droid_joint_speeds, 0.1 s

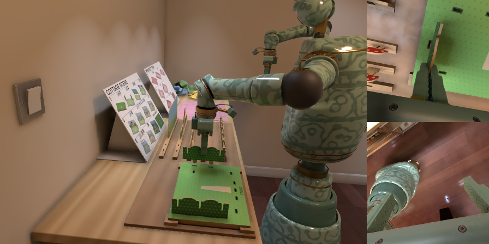R joints 31 121 -19 138 -92 89 -173, 283 -384 231, -1 0 -100, 0 -100 0, 110. L joints 87 85 -91 116 114 -97 77, 380 431 87, 0 0 -100, -29 96 0, 2. Torso joints 317. Base. Camera 143 1210 461, 35 -88 -32, -92 -39 3

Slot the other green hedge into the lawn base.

[0.01, 0.00, -0.01, 0.00, 0.00, 0.00, 0.00, 0.00, -0.08, -0.02, -0.03, -0.03, -0.11, 0.13, -0.05, 1.00, 0.000, 0.000, 0.000, 0.00]
